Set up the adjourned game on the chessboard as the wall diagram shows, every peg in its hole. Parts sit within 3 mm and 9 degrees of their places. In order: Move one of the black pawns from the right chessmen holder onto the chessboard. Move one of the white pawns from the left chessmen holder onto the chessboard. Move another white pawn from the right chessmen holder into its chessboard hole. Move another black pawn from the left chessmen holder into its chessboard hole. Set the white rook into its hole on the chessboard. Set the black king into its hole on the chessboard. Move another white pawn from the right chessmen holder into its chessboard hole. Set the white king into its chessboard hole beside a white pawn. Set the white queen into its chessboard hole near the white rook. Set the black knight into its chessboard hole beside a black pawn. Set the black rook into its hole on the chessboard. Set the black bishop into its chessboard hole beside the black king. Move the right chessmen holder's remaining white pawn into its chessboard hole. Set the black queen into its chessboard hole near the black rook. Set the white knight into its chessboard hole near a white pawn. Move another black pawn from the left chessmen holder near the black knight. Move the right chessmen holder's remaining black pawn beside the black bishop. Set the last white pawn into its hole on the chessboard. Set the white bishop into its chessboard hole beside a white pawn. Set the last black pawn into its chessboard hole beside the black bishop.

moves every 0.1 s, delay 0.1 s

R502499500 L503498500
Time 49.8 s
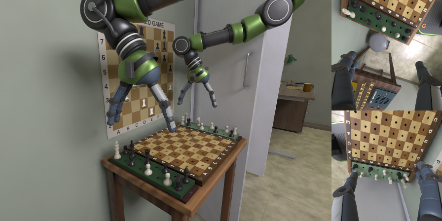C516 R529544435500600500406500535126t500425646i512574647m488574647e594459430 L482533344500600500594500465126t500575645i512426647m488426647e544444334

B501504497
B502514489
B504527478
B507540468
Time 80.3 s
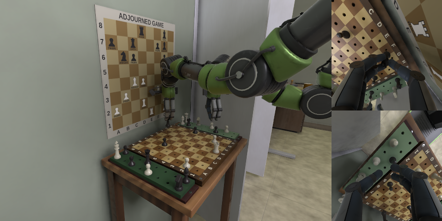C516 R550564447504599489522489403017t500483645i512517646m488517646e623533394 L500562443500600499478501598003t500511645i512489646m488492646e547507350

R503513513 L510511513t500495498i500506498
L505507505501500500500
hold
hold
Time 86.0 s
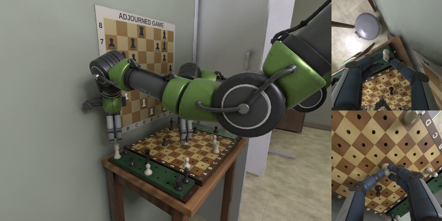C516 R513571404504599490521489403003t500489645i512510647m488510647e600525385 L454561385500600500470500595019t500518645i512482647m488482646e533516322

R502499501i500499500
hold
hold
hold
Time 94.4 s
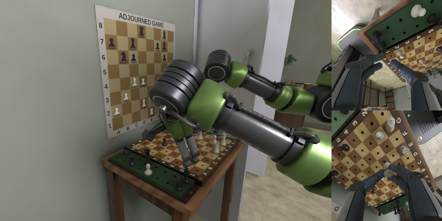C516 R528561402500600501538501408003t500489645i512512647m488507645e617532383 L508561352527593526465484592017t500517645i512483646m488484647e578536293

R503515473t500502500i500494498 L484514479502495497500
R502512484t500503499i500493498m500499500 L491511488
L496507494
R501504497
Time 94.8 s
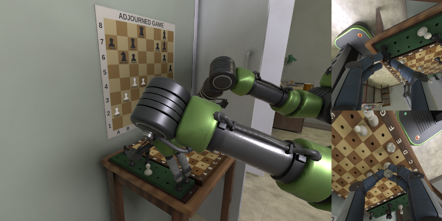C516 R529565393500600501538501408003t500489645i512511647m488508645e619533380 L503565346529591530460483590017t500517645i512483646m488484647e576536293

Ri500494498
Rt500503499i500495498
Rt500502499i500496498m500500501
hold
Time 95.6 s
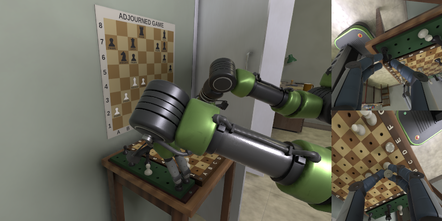C516 R529566393500600500538500408004t500489645i512511647m488508645e619533380 L503566345528591530460483590017t500517645i512483646m488484647e576536293

Rt500503499i500495498m500499500 L502500501
hold
hold
R500501502500500499500 L502507501
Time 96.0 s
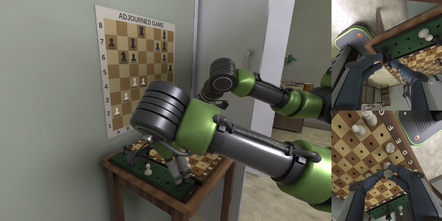C516 R529566393500600500538500408004t500489645i512511647m488508646e619533380 L503566346528591530460483590017t500517645i512483646m488484647e576536292

R499503503500500498500 L502515501
R499507503500500497500t500502499 L502521500499499500500
R500510502 L502522500
R500512501 L501518500t500497499i500502499m500503499
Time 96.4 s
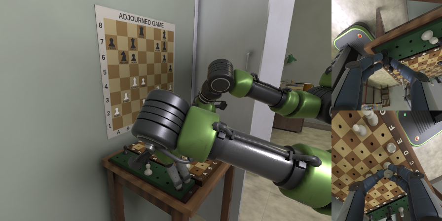C516 R529567394502600500538499408004t500489645i512511647m488508646e618532380 L503571346529591530459484590017t500517645i512483646m488484647e577536292

R501512500i500497499 L501513500500500501500t500497500i500503500m500503500
R501511500t500501500i500499500 L501507501t500496500i500504500m500505500
R501509500t500499500i500501500m500501500 Lt500497501i500504501
R502505499t500497500i500503500m500503500 L501501502t500497500i500504500m500504500
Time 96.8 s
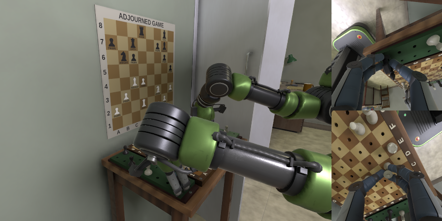C516 R528570394503600500538499408003t500489645i512511646m488508645e618532380 L503575346528591529459484590011t500515645i512486646m488486646e578536292

R502502499t500496500i500504500m500505500 L501500502t500498499i500502499m500502499
R502496499t500496500i500505501m500506501 L501496502t500495497i500504498m500504498
R502487500t500494500i500507500m500510501 L501490502t500492497i500506498m500506498
R502476501i500504500m500507501 L500483504m500506498
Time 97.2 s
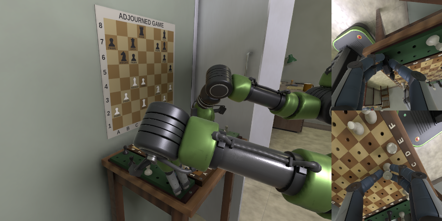C516 R529570393503600500538499408013t500484645i512515646m488513646e618532380 L503575346528592529459484590007t500512644i512487646m488489646e578536292

R502468506500501501500 L499478510t500494498i500507498
R501464520500502501500t500499500 L496478521i500508497m500507497
R500465537500503501500 L493480533i500502499m500508497
R499472554500504500500 L490484542i500499501
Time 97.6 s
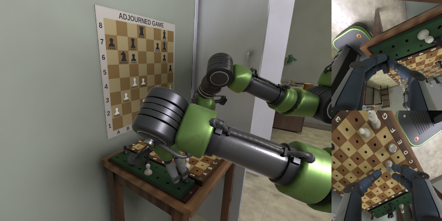C516 R529561396502600500537500407021t500480645i512519646m488518646e617532381 L502569349528592529459484590003t500510644i512492644m488488647e576536293

R499481564500505500500 L489487549
R499489570500505501500 L489491551m500509497
R500496572500505501500 L488494553
R500501573501505501500 L489497553t500495498i500501500
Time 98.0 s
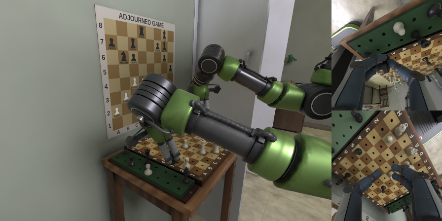C516 R527555415502600500533499406021t500480645i512519646m488518646e612530386 L498565364528591529459484590003t500510644i512491645m488488647e568535297

R500505573501505501500 L488499553t500494498
R500508573501505501500 L488501553m500509496
R500511572501505501500 L488503553m500510496
R500514568501505501500 L488505552
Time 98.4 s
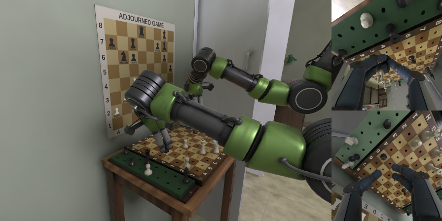C516 R526557435501600500528499404021t500480645i512519646m488518646e609528393 L494565378528591529459484590003t500510645i512491645m488489647e560533304

R500516562501505501500 L489508551
R500518552501504501500 L490511544
R500518541500503501500 L492513536
R500516527 L495512524
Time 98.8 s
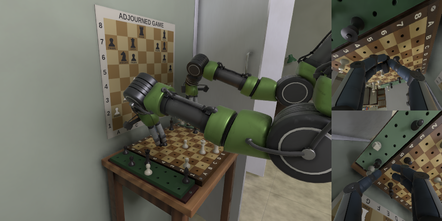C516 R525562454501600500523500403021t500480645i512519646m488518646e605525401 L490568394528591529459484590003t500510645i512492645m488489647e552529312

R501513516 L497511514
R501508507501501501500
hold
hold
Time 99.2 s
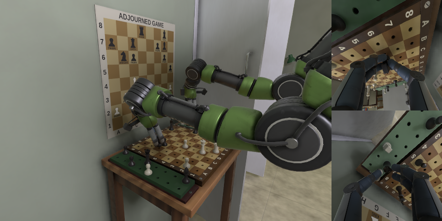C516 R525566462500600500522500402021t500480645i512519646m488518646e604524404 L488571400528591529459484590003t500510645i512492645m488489647e549527316

hold
hold
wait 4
R500505499 L500501500495502502500
R500512499 L500502500491503504500
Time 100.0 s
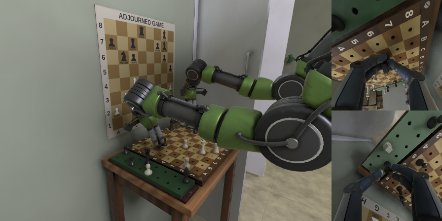C516 R525567462500600500521500402021t500480645i512519646m488518646e604524404 L488572400528592529459484590003t500510645i512492645m488489647e549527316

R500518499 L501505501491503505500
R500520499 L501509501
R500516499t500503499i500498499m500498499 L502513500497501502500
R501511499500500500500t500503500i500497500m500497500 L501516500t500495498m500508497
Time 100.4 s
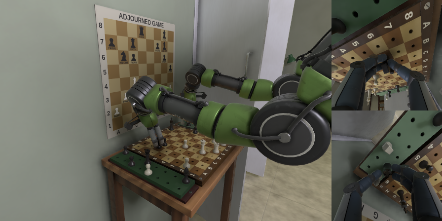C516 R524572462500600500521500402021t500480645i512519646m488518646e604524403 L488574400525595521462490592003t500510645i512492645m488489647e548526318

R501506500t500504500i500496500m500496500 L501514499t500498499m500503499
R500503501t500503501i500497501 Lt500501500i500498500m500499500
Rt500504500i500496500m500496500 L501508499t500502500i500496501m500498500
R499499502t500505500i500496500m500496500 L502502499t500503500i500494502m500497500
